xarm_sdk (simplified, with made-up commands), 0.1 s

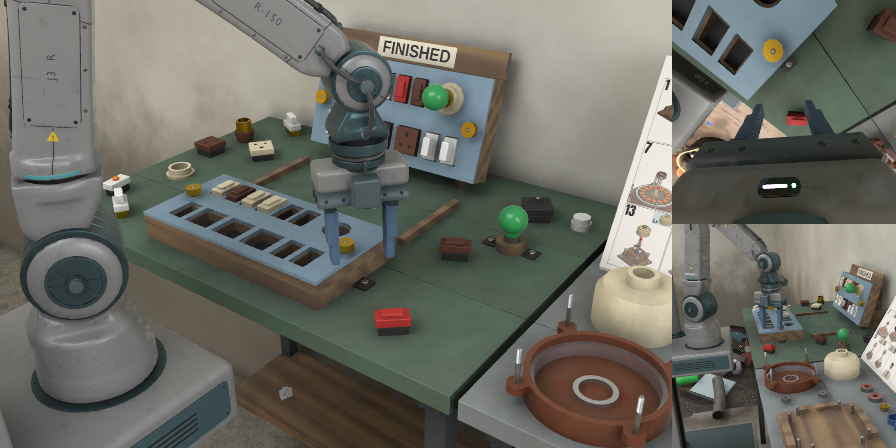R 326 -215 86, -2 -2 -100, 78 -63 0, 59. Camera -324 -735 565, 67 58 -47, 64 -77 -4
arm.set_servo_cartesian([326.2, -214.8, 85.7, -179.9, 1.6, 51.0])
arm.set_gripper_position(453)

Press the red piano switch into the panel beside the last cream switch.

arm.set_servo_cartesian([311.1, -258.2, 73.6, -180.1, 0.5, 44.5])
